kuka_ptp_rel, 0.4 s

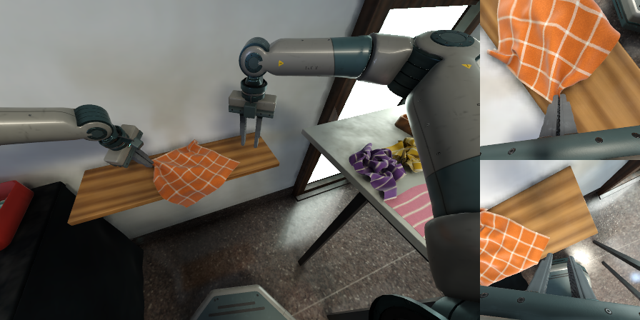R joints 105 27 -97 102 -78 86 -86, 586 -86 139, 1 1 -100, -34 -94 -1, 33. L joints 110 54 -123 115 78 -56 -41, 624 299 31, 33 -9 -94, -90 25 -34, 3. Torso joints 546. Base. Head -6 46. Camera 136 -7 522, 69 -7 -72, -10 -100 0

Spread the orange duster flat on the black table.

R: PTP_REL {A1 0.37, A2 -3.61, A3 0.41, A4 0.16, A5 0.59, A6 -0.46, A7 3.71}
L: PTP_REL {A1 1.19, A2 3.99, A3 -0.99, A4 0.24, A5 1.12, A6 0.22, A7 -4.91}
L: GRIP(5.4)
SET_torso({t1 -1.4})
